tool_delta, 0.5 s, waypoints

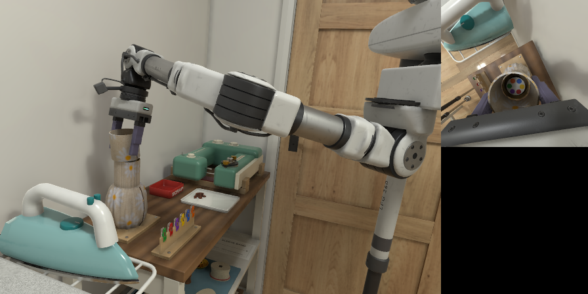R -234 179 741, -13 98 -17, -80 0 59, 71. Camera 401, 2 21 98, 100 -7 0

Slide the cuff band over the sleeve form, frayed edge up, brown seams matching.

R494500509500506500495
